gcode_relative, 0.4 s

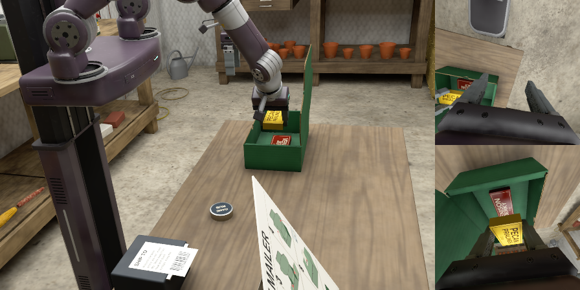R 494 51 124, 1 49 -87, -100 3 0, 57. L 338 258 217, 0 0 -100, 0 100 0, 80. Base. Camera 643 -1108 640, -24 86 -45, 97 23 -8

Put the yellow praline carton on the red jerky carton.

T1 G91 G1 X3.2 Y9.9 Z-57.9 A0.0 B0.0 C0.0 S53.3
T2 G91 G1 X0.3 Y-0.2 Z-0.1
